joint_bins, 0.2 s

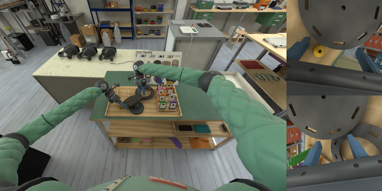R joints 71 16 -90 72 -83 102 -64, 762 20 73, -54 -11 -84, 70 50 -51, 62. L joints 31 46 -47 107 -94 77 -6, 651 160 58, -16 -59 -79, -70 -50 52, 110. Torso joints 886. Base. Head 0 48. Camera 145 5 743, 66 0 -75, 1 -100 0

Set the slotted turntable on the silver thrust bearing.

128 128 128 128 128 128 128 145 129 127 128 127 128 128 128 255 128 128 128 128 128 128
